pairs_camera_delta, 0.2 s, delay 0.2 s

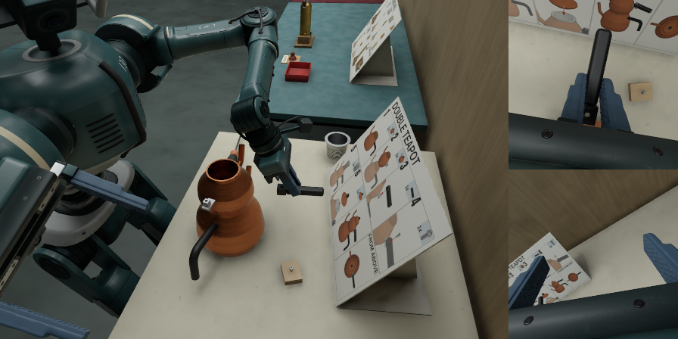R -135 86 316, 92 38 11, -30 85 -43, 110. L 92 39 778, 48 70 53, -14 65 -74, 17. Base. Camera 706, -5 -75 -66

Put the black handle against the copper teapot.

R: position x=+0 y=+0 z=+0 | L: position x=-17 y=-1 z=-21 rotation rx=+1.2 ry=+16.0 rz=+14.0 grip=-17 | base forward=+0 left=+0 turn_left=+0.0
